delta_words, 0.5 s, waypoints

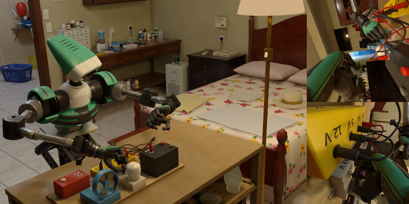R -154 749 1415, 66 57 -50, 61 -2 79, 1, tips 17 35 106, 18 58 109, 6 45 63, -11 43 55, -22 42 51. L 3 613 1511, 18 40 -90, 92 26 30, 11, tips 18 -28 106, 17 -65 108, 7 -43 74, -10 -40 66, -22 -39 60. Camera 815, -1 31 95, 100 5 0

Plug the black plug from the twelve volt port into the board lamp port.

R down 6 near 2 tipaway 0 close 1t503519488i505480486m500500500r500500500l501500500 L right 0t500501500i500499500m500500500r500500500l500500500
